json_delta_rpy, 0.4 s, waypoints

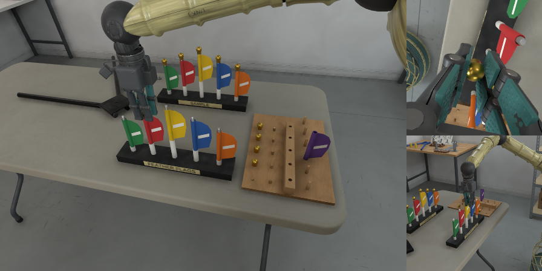R 813 36 994, -1 0 -100, 75 -66 -1, 18. Camera 235 129 1394, 68 -31 -66, -45 -89 -5

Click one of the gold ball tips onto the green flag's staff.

{"arm": {"position": {"x": 90.9, "y": 43.3, "z": -4.9}, "rotation": {"roll": 0.1, "pitch": -0.6, "yaw": 0.0}, "grip": 0.00}}
